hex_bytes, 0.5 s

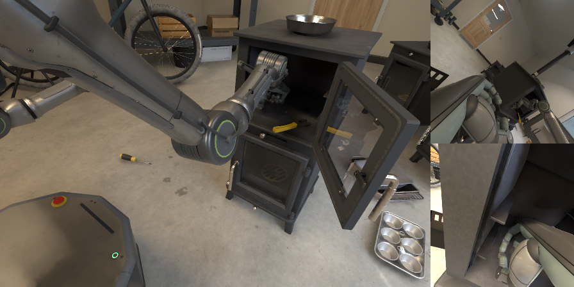R 190 407 797, -11 97 20, 60 -9 79, 0, tips 18 42 127, 25 67 130, 8 54 83, -12 49 74, -26 48 67. L -219 319 808, 81 0 -59, -59 -1 -81, 19, tips 20 -30 128, 20 -82 130, 7 -51 88, -12 -48 78, -26 -47 71. Camera 921, 2 59 81, 100 -3 0

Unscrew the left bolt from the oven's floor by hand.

7FF800800800800800FFF7CA7E1817824815810800800800800800800800800800800800801800800800D40800800800800800800800800800800800800800800800
